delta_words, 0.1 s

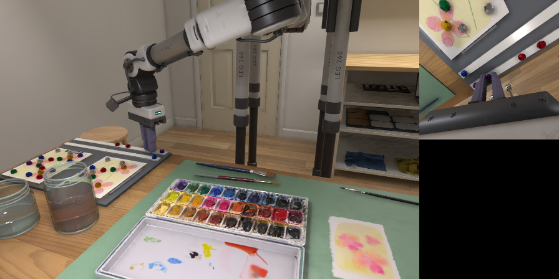R -175 324 767, 1 100 0, -70 0 71, 13. Base. Camera 350, -1 37 93, 100 3 0

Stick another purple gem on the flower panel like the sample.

R up 4 close 13 B500500500
